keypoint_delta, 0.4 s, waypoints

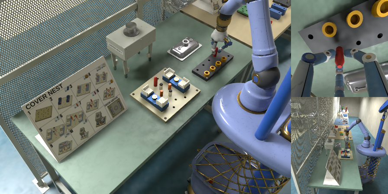R 410 1086 1274, -1 100 -1, -100 -1 8, 22, tips 0 -19 146, 17 10 146, -17 9 146. Base. Camera 1146, 0 76 65, 100 0 0

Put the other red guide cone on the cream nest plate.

R500500500480500502520500498t500506499i493496498m508496498 B500500500
